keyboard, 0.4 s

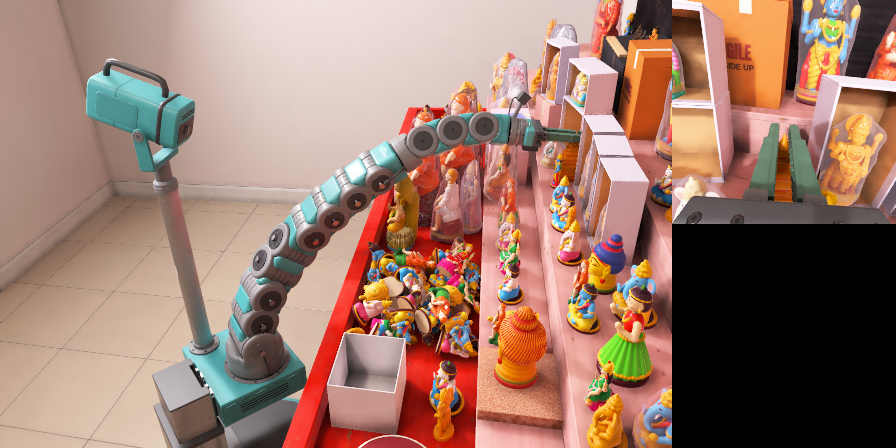R 539 539 1270, 98 10 -16, -16 0 -99, 11. Camera 851, -4 50 87, 100 7 0

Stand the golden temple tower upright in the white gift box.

> a2 r11 w2 e1 l1 x11
